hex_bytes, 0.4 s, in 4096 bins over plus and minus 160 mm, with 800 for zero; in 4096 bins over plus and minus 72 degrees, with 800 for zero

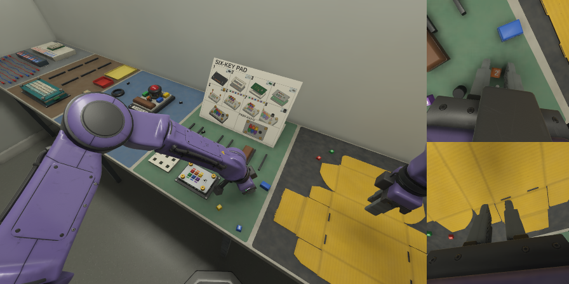R 446 485 195, 0 100 0, -66 0 -75, 24. L 135 611 318, 40 91 13, 32 0 -95, 26. Base. Camera 638, 0 75 66, 100 0 0

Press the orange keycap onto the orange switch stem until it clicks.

800800800800800800BE47F87FD80A7FE8017FFC79800800800
